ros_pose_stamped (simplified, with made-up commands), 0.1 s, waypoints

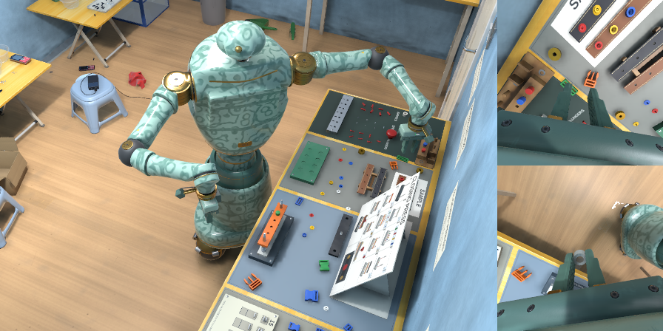R 531 -231 139, 0 0 -100, -100 -7 0, 18. L 389 609 109, 0 0 -100, -16 -99 0, 26. Base. Camera 1547 -378 1479, -66 19 -73, 27 96 1
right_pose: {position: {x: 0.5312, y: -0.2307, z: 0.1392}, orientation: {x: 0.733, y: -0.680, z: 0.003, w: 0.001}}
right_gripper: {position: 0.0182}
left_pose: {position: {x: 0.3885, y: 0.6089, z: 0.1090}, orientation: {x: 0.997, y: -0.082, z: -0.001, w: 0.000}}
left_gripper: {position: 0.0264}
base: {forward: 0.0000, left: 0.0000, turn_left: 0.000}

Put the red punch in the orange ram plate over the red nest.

right_pose: {position: {x: 0.5312, y: -0.2306, z: 0.1392}, orientation: {x: 0.734, y: -0.679, z: 0.003, w: -0.001}}
right_gripper: {position: 0.0000}
left_pose: {position: {x: 0.3742, y: 0.6561, z: 0.0937}, orientation: {x: 0.997, y: -0.081, z: 0.002, w: 0.000}}
left_gripper: {position: 0.0255}
base: {forward: 0.0000, left: 0.0003, turn_left: -0.001}
